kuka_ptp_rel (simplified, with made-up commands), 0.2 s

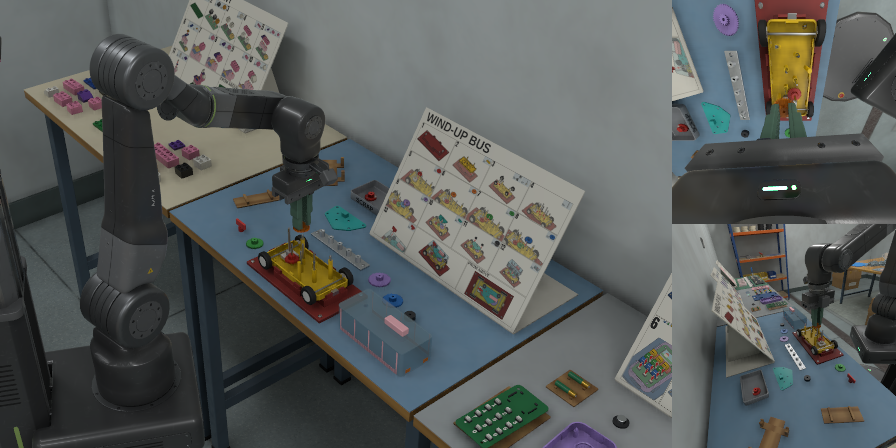R joints -35 17 96 0 66 -86, 416 176 930, 0 1 -100, -86 -51 0, 12. Torso joints 337. Base. Camera 129 -1336 1980, 19 80 -57, 97 -23 0

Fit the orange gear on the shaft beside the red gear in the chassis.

PTP_REL {A1 0.92, A2 0.89, A3 1.71, A4 0.01, A5 -2.60, A6 -0.93}
GRIP(0.0)
